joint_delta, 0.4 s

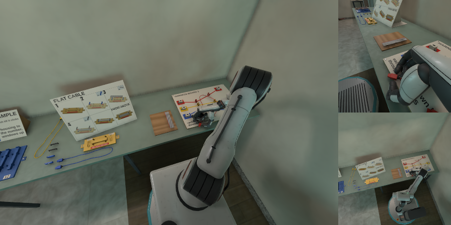R joints 48 48 94 -118 -91 103, 419 -221 809, -39 37 -84, 69 73 0, 15, tips 24 40 155, 25 91 155, 9 62 105, -14 57 94, -30 56 84. Torso joints 518. Base. Camera 13 134 1581, 59 -18 -78, -29 -96 0

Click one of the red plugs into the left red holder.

R501496503499500502499t500503500i499500502m500500500r500501499l500500500 B500500500
